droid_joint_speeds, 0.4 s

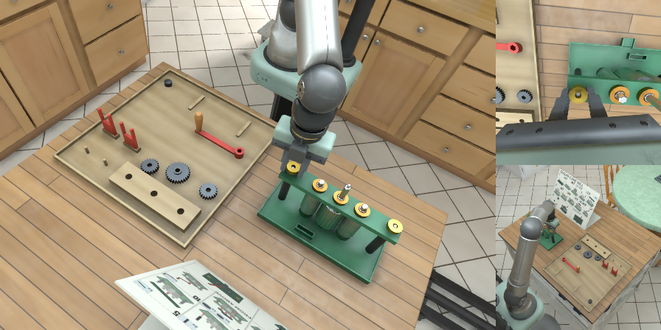R joints -5 29 30 101 -17 55 -148, 492 240 146, 0 1 -100, -17 99 1, 28. Torso joints 535. Base. Camera 924 331 718, -54 -25 -81, -54 84 10

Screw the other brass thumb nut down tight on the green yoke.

[-0.34, -0.08, -0.46, 0.01, 0.27, -0.05, 1.95, 1.00, 0.000, 0.000, 0.000, 0.000]
